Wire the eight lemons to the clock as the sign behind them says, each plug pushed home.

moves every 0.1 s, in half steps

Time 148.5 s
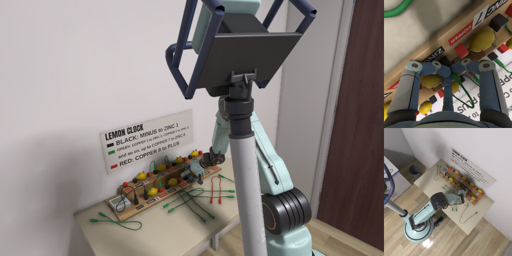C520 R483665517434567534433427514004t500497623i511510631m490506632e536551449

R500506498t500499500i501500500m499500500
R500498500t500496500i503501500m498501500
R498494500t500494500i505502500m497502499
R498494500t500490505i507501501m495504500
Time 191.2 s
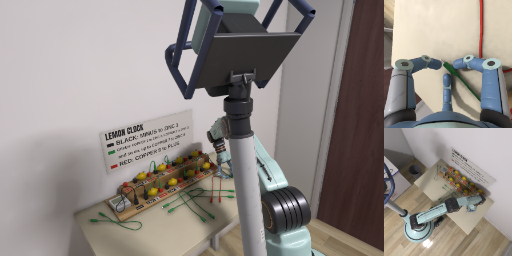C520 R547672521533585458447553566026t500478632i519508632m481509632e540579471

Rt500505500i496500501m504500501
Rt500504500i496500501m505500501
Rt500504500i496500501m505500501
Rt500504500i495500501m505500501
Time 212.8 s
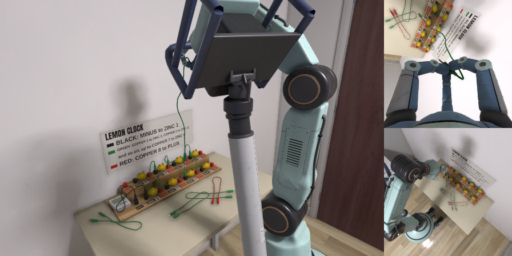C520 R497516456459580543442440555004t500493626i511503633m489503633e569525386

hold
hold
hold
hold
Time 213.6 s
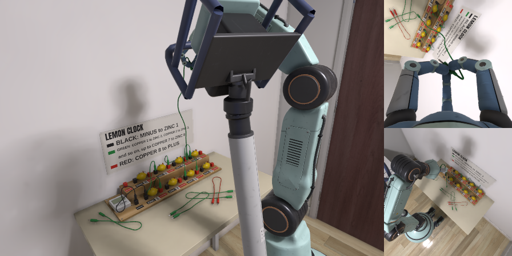C520 R497516456459580543442440555004t500493626i511503633m489503633e569525386

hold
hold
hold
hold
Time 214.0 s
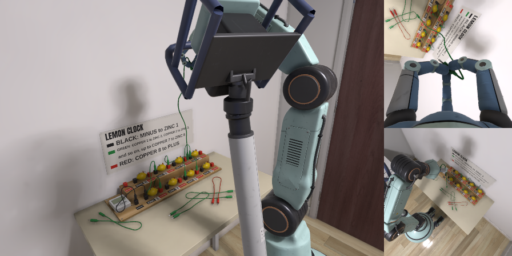C520 R497516456459580543442440555004t500493626i511503633m489503633e569525386

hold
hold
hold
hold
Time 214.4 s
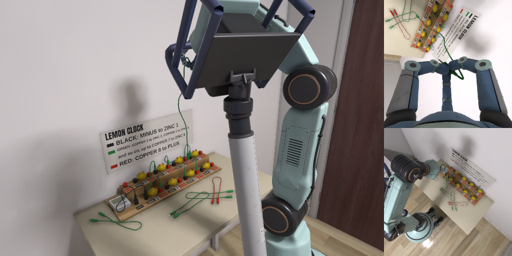C520 R497516456459580543442440555004t500493626i511503633m489503633e569525386

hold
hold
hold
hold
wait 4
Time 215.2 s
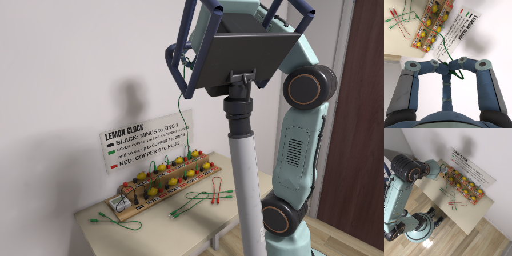C520 R497516456459580543442440555004t500493626i511503633m489503633e569525386

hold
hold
R512510513498506500500
R525522527498512498500
R539534544496522498500
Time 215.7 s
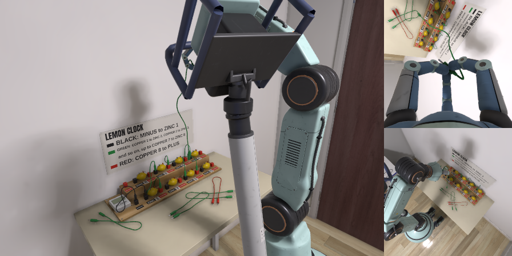C520 R500519459461581544444441558004t500493626i511503633m489503633e568525383

R551546557494528499500
R567560573494536497500
R576568586492542497500
R583574591492546497500
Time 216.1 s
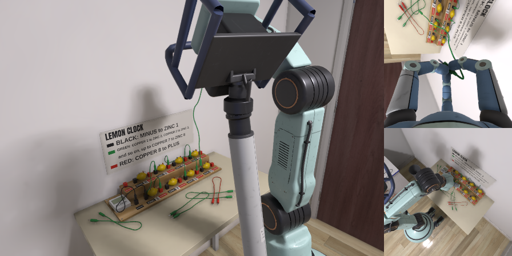C520 R516533477475584548463446576004t500493626i511503633m489503633e561525379

R583574593492546497500
R583576593492548497500
R583576593492548497500
R583576593491546495500
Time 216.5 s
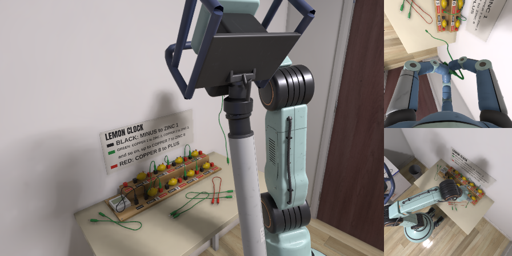C520 R534549497493588547491452588004t500493626i511503633m489503633e554525386

R581576591491544495500
R570576581494540497500
R556576566496534496500
R542576550496524496500
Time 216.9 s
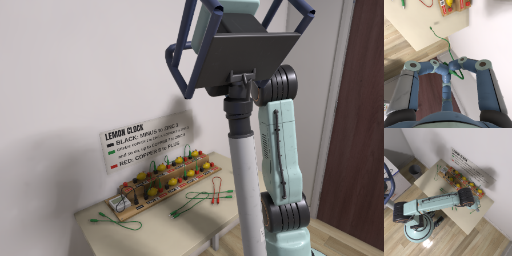C520 R549566512507590542514457589004t500493626i511503633m489503633e551526400

R526576537496514498500
R498588536493494505500
R470596540491474509500
R459600543491464513500
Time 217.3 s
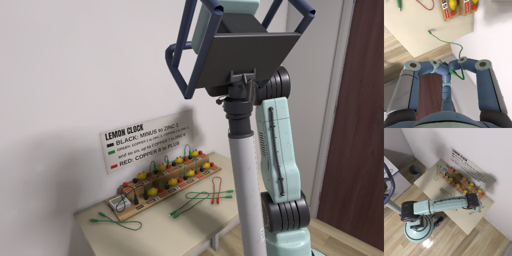C520 R547585521500593537508463593004t500493626i511503633m489503633e551528410

R453602546496458519500
R450594554504454520500
R445584563514454520500
R438568574524456519500
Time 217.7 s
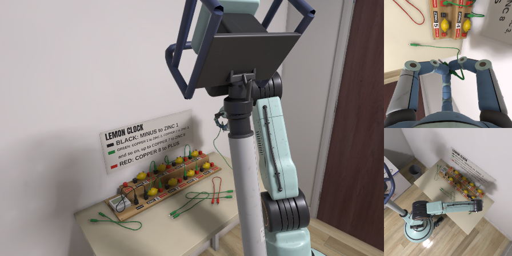C520 R534605533475589537483458589004t500493626i511503633m489503633e551532423

R433556582530456519500
R431548586536460514500
R430546589539466510500
R428546587541472505500
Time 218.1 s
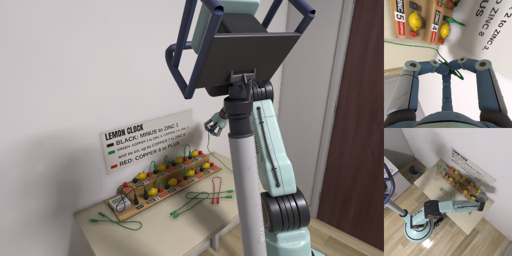C520 R519616552456576548465436569004t500493626i511503633m489503633e550539438

R431554582538478502500
R440570569530482499500
R454582554522488495500
R470584536514492496500
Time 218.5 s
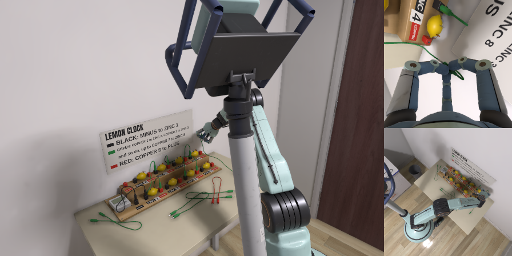C520 R509629565451567556457426552004t500493626i511503633m489503633e546550452

R482578520507496495500
R489562511
R493546505502498498500
R496526502
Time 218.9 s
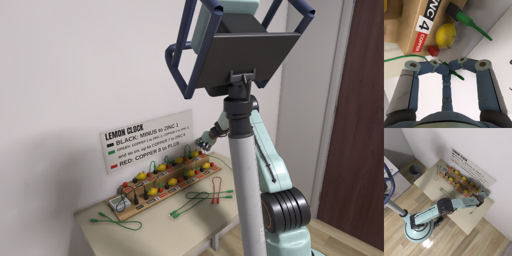C520 R506644568452567557454425548004t500493626i511503633m489503633e545557458

hold
hold
hold
hold
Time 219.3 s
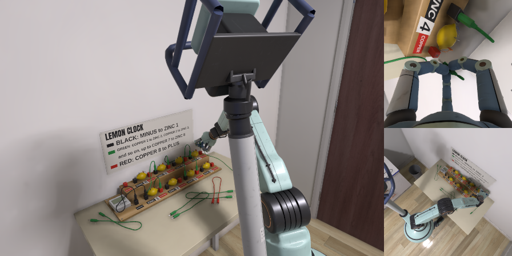C520 R506644568452566557454425548004t500493626i511503633m489503633e544558459

hold
hold
hold
hold
hold
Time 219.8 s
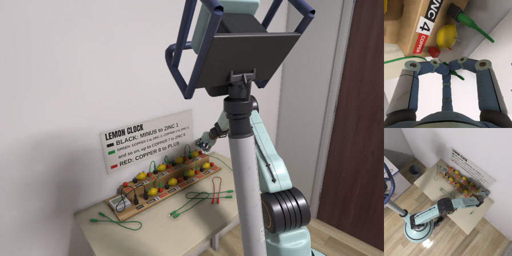C520 R506644568452566557454425548004t500493626i511503633m489503633e544558458

hold
R498506500505502507500
R498510502508502513500
R500512502510502515500
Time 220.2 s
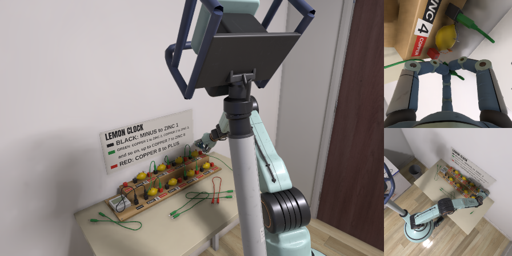C520 R505645568449562559458422546004t500493626i511503633m489503633e545558459

R502512504510504513500
R503510506507504509500
R501510506
R499510506
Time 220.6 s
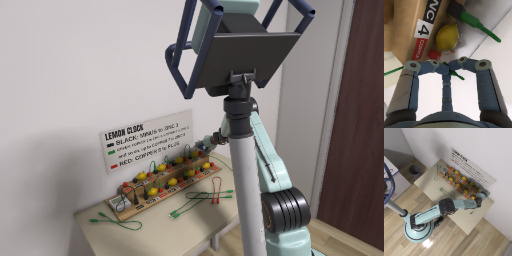C520 R505647569446556563465417543004t500493626i511503633m489503633e545560461

R499510506
R500508504
R502508500
hold
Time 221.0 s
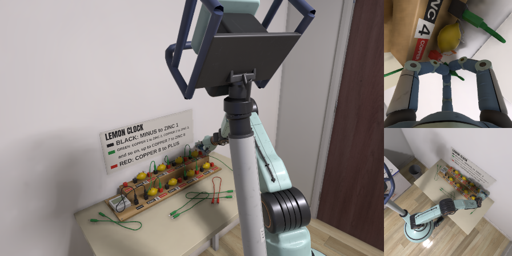C520 R505648570446555563465417543004t500494626i511504633m489503633e545561462

R500508500
hold
hold
hold
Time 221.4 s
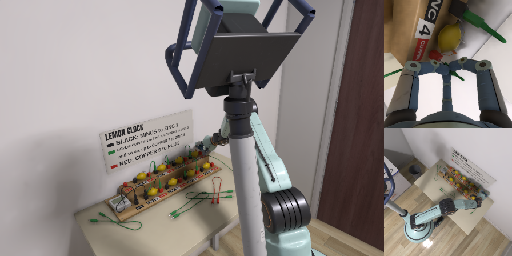C520 R505648570446555563465417543004t500494626i511504633m489503633e545562462

hold
hold
hold
hold
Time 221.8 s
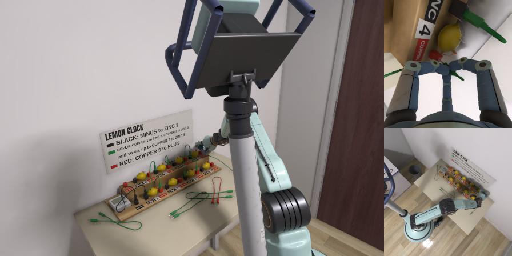C520 R505648570446555563465417543004t500494626i511504633m489503633e545562462

hold
hold
hold
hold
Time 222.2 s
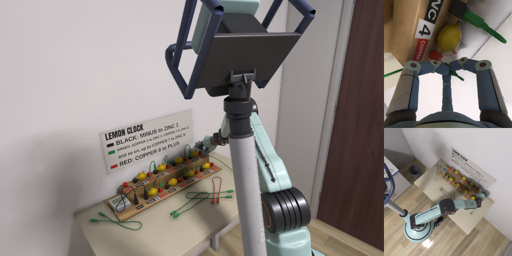C520 R505648570446555563465417543004t500494626i511504633m489503633e545562462

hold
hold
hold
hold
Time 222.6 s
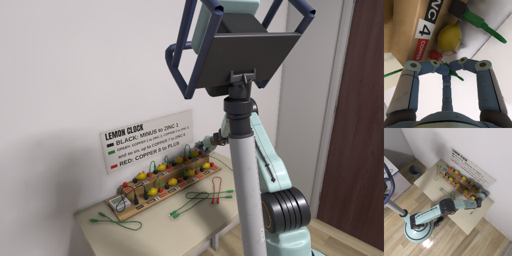C520 R505648570446555563465417543004t500494626i511504633m489503633e545562462

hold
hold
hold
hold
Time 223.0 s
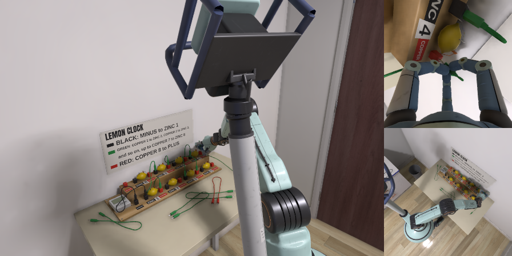C520 R505648570446555563465417543004t500494626i511505633m489503633e545562462

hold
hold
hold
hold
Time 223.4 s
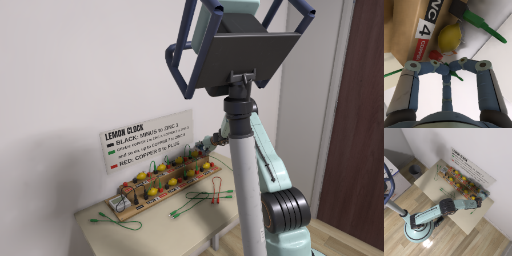C520 R505648570446555563465417543004t500494626i511505633m489503633e545562462

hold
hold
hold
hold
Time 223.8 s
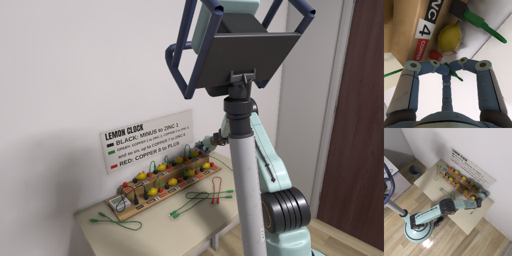C520 R505648570446555563465417543004t500494626i510505633m489503633e545562462

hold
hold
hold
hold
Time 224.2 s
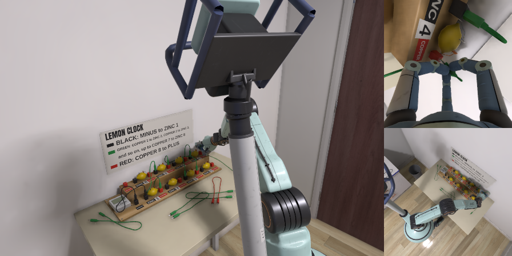C520 R505648570446555563465417543004t500494626i510505633m489503633e545562462

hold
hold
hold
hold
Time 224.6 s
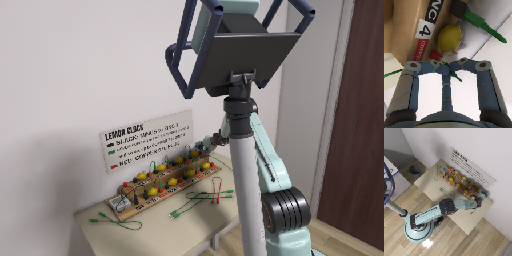C520 R505648570446555563465417543004t500494626i510505633m488503633e545562462

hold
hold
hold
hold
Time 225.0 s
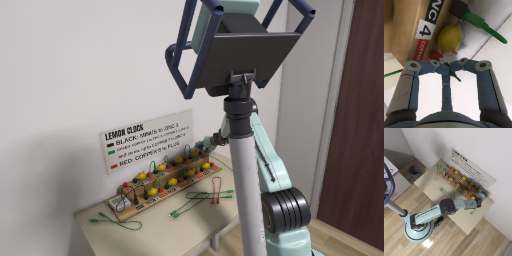C520 R505648570446556563465417543004t500494626i510505633m488502633e545562462

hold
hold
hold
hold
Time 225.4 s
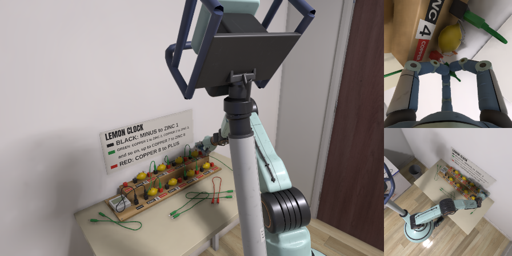C520 R505649570446556563465417543004t500494626i510506633m488502633e545562462

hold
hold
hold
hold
R500498498
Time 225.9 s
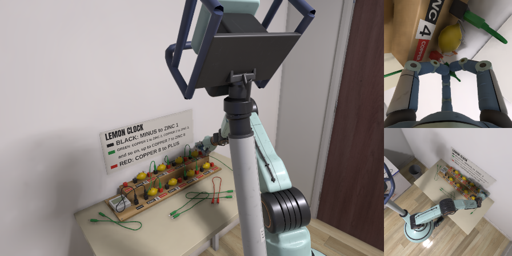C520 R505649570446556563465417543004t500494626i510506633m488502633e545562462

R500494498
hold
R500498500
hold
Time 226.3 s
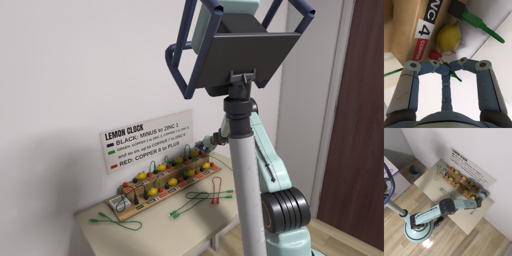C520 R505648570446556563465417543004t500493626i510504633m488502633e545561461

hold
hold
hold
R500482500
R500464500
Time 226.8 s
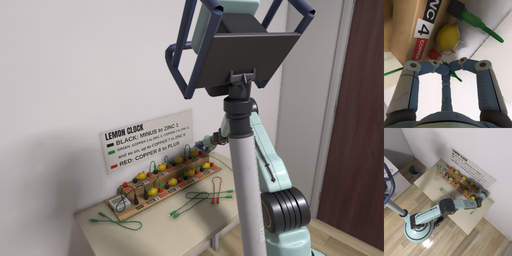C520 R505646570446556563465417543004t500493626i510504633m488502633e545560461

R500444500502498500500
R502428498502496500500
R509414489502492500500
R518404478500486500500
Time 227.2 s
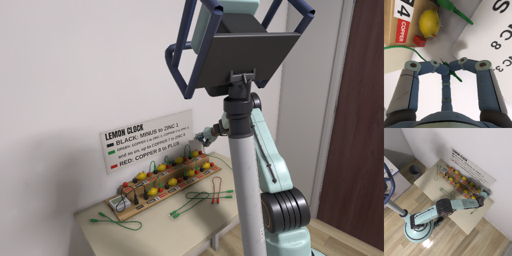C520 R506631569444555562463416541004t500493626i510504633m488502633e547554455

R535412458494484499500
R551432438483486494500
R563454422474488487500
R569478414466488482500
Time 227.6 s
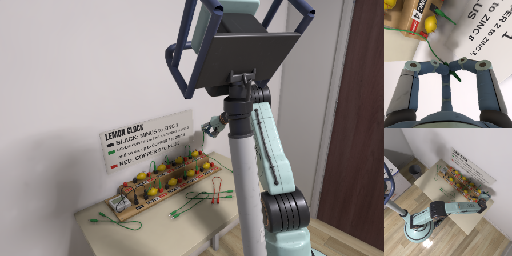C520 R516616556441564550455423545004t500493626i510504633m488502633e552544445

R567504416457490477500
R567528418448494470500
R560550425443496462500
R553566434443498456500
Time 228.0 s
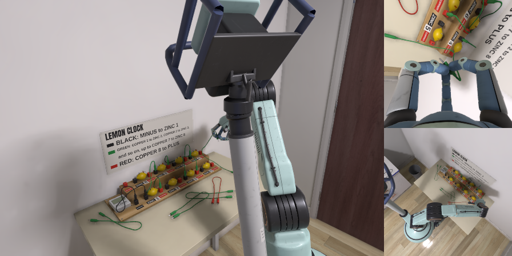C520 R531621538455587521440453565004t500493626i510504633m488502633e554541442

R545576440444500452500
R540578447448502452500
R535584454452502447500
R526592463455500445500
